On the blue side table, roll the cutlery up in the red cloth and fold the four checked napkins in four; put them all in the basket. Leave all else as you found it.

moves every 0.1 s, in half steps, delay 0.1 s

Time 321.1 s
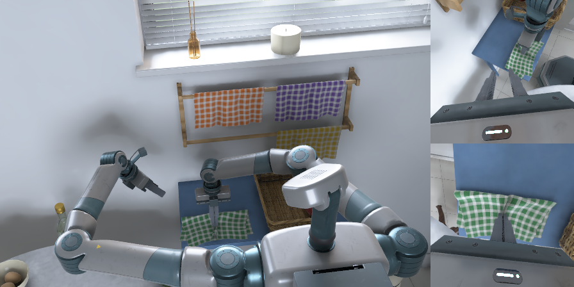C535 R493835586500600500600500510002e572745562 L443788585543582537565501424037e401746476

hold
hold
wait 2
R503500497
R503502497
R503504497
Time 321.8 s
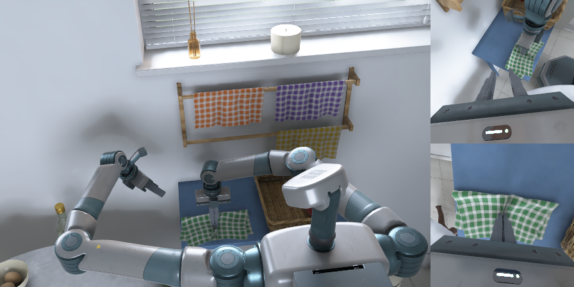C535 R493837586500600500600500510002e572746562 L443788585543582538565501424037e401746476

hold
R501504498
hold
R501504498500500500510
R501502498500500500507
hold
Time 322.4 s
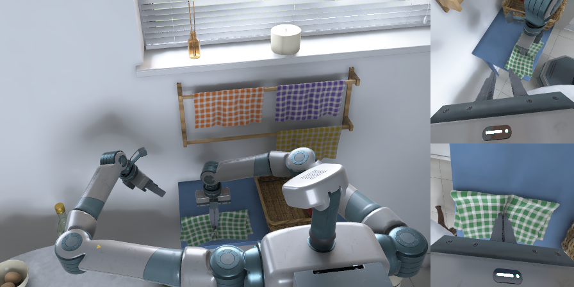C535 R493837586500600500600500510002e572747562 L443788584543582538565501424037e401746476

hold
hold
hold
R503502497500500500509
hold
hold
